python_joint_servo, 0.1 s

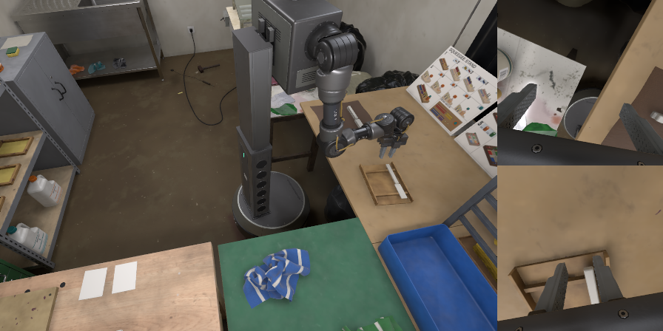R joints 2 6 7 103 -3 -106 -78, 411 -362 899, -3 -12 -99, 96 -27 0, 34. L joints 24 -6 10 82 -31 -107 23, 549 232 942, 0 0 -100, 0 -100 0, 110. Torso joints 945. Base. Camera -466 -911 1864, 21 60 -77, 93 -37 -4
right.servo_j([0.029, 0.111, 0.129, 1.793, -0.060, -1.849, -1.369])
right.gripper.move(0.034)
left.servo_j([0.417, -0.097, 0.172, 1.432, -0.548, -1.874, 0.408])
left.gripper.move(0.110)
torso.move(0.945)
base.move(0.000, 0.000, 0.000)

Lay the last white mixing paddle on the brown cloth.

right.servo_j([0.026, 0.119, 0.264, 1.773, -0.065, -1.837, -1.483])
left.servo_j([0.418, -0.096, 0.171, 1.431, -0.548, -1.874, 0.409])
